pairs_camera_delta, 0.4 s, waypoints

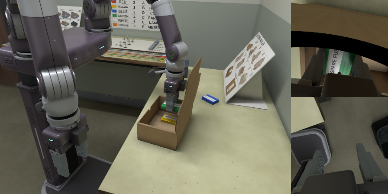R -184 163 559, -2 87 50, -41 45 -80, 60. L 109 32 899, -1 87 50, -41 45 -79, 49. Base. Camera 549, 1 -87 -49

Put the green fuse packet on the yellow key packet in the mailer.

R: position x=+0 y=+0 z=+0 rotation rx=+0.3 ry=-0.7 rz=+0.2 | L: position x=-2 y=+42 z=+24 rotation rx=-0.3 ry=+0.7 rz=+0.1 grip=-13 | base forward=+0 left=+0 turn_left=+0.0
